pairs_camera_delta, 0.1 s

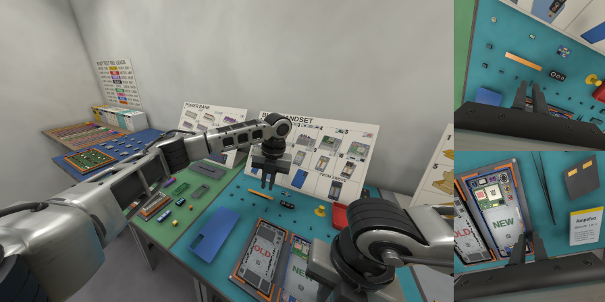R 194 285 288, 0 89 46, 86 24 -46, 15. L 136 116 511, 0 89 46, 93 17 -31, 13. Base. Camera 421, 0 -89 -46

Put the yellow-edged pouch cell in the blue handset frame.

R: position x=+0 y=-4 z=-3 rotation rx=+0.0 ry=+0.7 rz=+0.3 grip=+31 | L: position x=+0 y=+0 z=+0
